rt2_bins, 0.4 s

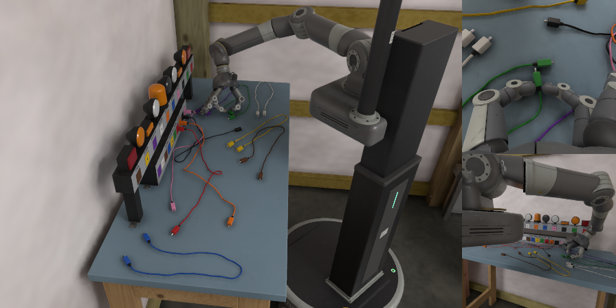R 596 162 859, -53 24 -81, 22 97 15, 11, tips 0 -18 158, 30 125 157, 0 16 160, -30 122 160. Base. Camera -620 1118 1778, 63 -50 -60, -62 -78 0

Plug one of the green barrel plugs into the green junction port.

0 128 128 128 128 128 128 255 128 130 126 128 124 131 128 122 125 128 125 130 128 128 128
